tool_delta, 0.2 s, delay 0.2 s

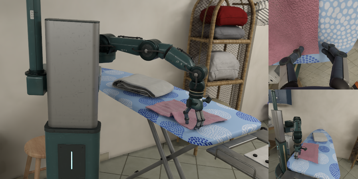R 279 467 1087, 0 100 0, 54 0 -84, 45, tips 0 -31 123, 10 28 123, -10 28 124. Camera 1385, 2 29 96, 100 -6 0

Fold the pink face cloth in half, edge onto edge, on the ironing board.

R495531503499501494494t500507499i500501500m500500500
